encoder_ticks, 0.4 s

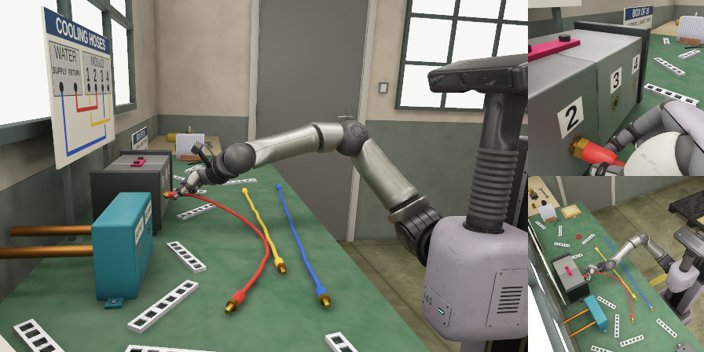R joints 150 29 21 83 85 53 -38, 650 -308 925, 73 8 -68, 12 -99 1, 3, tips 13 27 104, 13 48 105, 6 38 52, -9 37 47. Torso joints 502. Base. Camera 565 587 1184, -14 -96 -23, -99 14 4
3752,2375,2287,2993,3015,2655,1618,3,13,27,104,13,48,105,6,38,52,-9,37,47,502,0,0,2048

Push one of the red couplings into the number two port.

3717,2359,2302,2943,3029,2650,1599,0,20,60,86,20,16,85,6,38,52,-9,36,47,502,0,0,2048
